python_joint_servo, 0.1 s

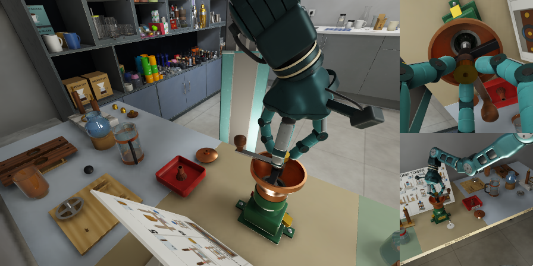R joints 4 42 52 40 -100 84, 590 36 216, 0 0 -100, 12 -99 0, 26, tips 0 -22 151, 18 10 151, -18 11 152. Torso joints 836. Base. Camera 873 -66 447, -81 -15 -56, -16 99 -3
arm.servo_j([0.065, 0.738, 0.909, 0.695, -1.748, 1.474])
arm.gripper.move(0.026)
arm.move_thumb(0.000, -0.022, 0.151)
arm.move_index(0.018, 0.010, 0.151)
arm.move_middle(-0.018, 0.011, 0.152)
torso.move(0.836)
base.move(0.000, 0.000, 0.000)

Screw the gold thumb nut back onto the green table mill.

arm.servo_j([0.051, 0.836, 0.717, 0.640, -1.845, 1.193])
arm.gripper.move(0.031)
arm.move_thumb(0.000, -0.025, 0.152)
arm.move_index(0.020, 0.011, 0.152)
arm.move_middle(-0.020, 0.012, 0.153)
